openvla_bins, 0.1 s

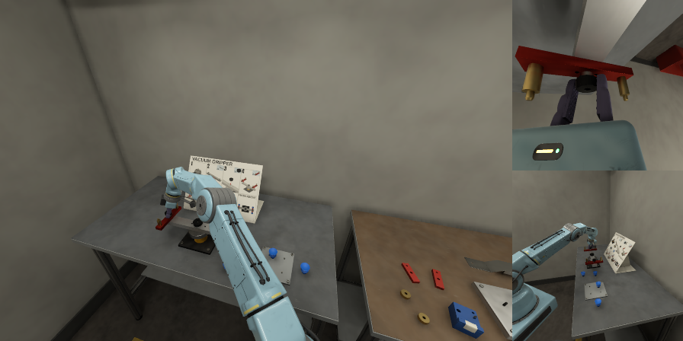R -396 199 894, -35 87 36, 31 47 -83, 28. Base. Camera 747, 0 -87 -50

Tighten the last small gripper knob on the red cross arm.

128 128 128 128 129 129 0 128 128 128
